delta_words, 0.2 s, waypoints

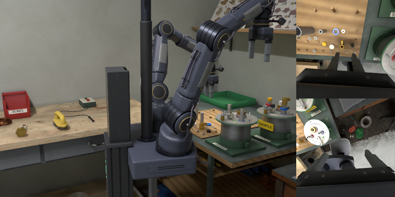R 455 159 1314, 0 100 0, 20 0 -98, 110. L 348 433 1791, 0 100 0, 43 0 -90, 34. Base. Camera 655, 0 25 97, 100 1 0

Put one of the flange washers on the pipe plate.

R near 1 tipaway 0 L left 37 down 25 away 45 ccw 1 B500501500
